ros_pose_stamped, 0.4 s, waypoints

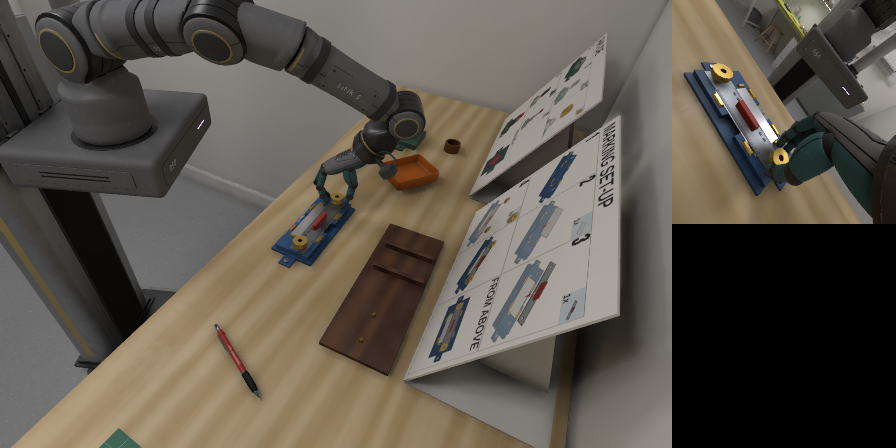R 483 -17 37, 0 1 -100, -99 14 0, 26, tips 13 20 105, 18 58 105, 3 59 105. Camera 512 -654 539, -3 74 -67, 100 8 4
pose: {position: {x: 0.4825, y: -0.0168, z: 0.0367}, orientation: {x: -0.657, y: 0.754, z: 0.002, w: 0.001}}
gripper: {position: 0.0262}
thumb: {thumb_x: 0.0129, thumb_y: 0.0201, thumb_z: 0.1045}
index: {index_x: 0.0176, index_y: 0.0584, index_z: 0.1049}
middle: {middle_x: 0.0032, middle_y: 0.0594, middle_z: 0.1049}

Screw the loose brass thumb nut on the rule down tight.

pose: {position: {x: 0.4848, y: -0.0142, z: 0.0372}, orientation: {x: -0.775, y: 0.631, z: 0.002, w: 0.001}}
gripper: {position: 0.0216}
thumb: {thumb_x: 0.0129, thumb_y: 0.0191, thumb_z: 0.1045}
index: {index_x: 0.0176, index_y: 0.0523, index_z: 0.1049}
middle: {middle_x: 0.0032, middle_y: 0.0522, middle_z: 0.1050}
